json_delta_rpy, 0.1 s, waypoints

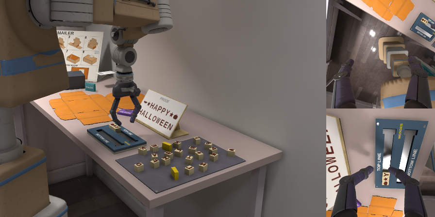R 401 -174 57, 1 0 -100, -87 49 -1, 35, tips 0 -26 146, 0 26 146. L 282 205 368, 0 0 -100, 0 -100 0, 126, tips 0 75 146, 0 -74 147. Base. Camera -636 -821 515, 85 41 -32, 44 -90 1

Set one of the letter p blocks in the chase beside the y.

{"right": {"position": {"x": -0.8, "y": -92.2, "z": 7.3}, "rotation": {"roll": -0.1, "pitch": 0.3, "yaw": 0.5}, "grip": 0.27, "thumb": {"thumb_x": 0.0, "thumb_y": 0.2, "thumb_z": -0.1}, "index": {"index_x": 0.0, "index_y": 0.2, "index_z": -0.1}}, "left": {"position": {"x": -0.2, "y": -0.9, "z": 0.3}, "rotation": {"roll": 0.1, "pitch": -0.1, "yaw": 0.0}}, "base": {"forward": 0.0, "left": 0.1, "turn_left": 0.0}}
